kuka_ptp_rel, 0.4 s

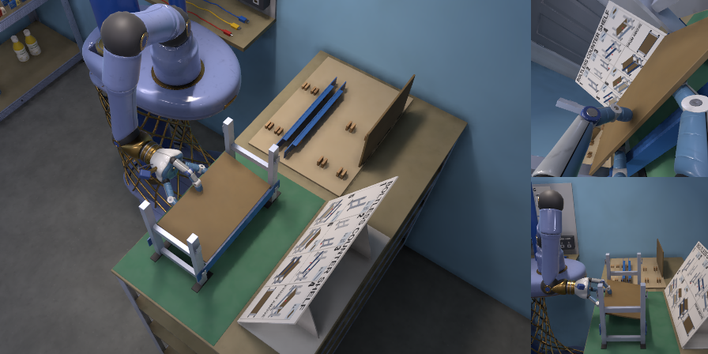R joints 61 47 -12 133 109 92 2, 400 -291 138, 99 2 -11, -10 -3 -99, 88, tips 0 12 132, 63 35 147, -62 37 147. Torso joints 579. Base. Camera 938 -775 1259, -32 45 -83, 81 59 1

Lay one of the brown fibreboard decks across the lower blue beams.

GRIP(79.9)
SET_thumb({thumb_x 0.0, thumb_y -11.4, thumb_z 9.3})
SET_index({index_x 1.9, index_y -0.9, index_z 0.0})
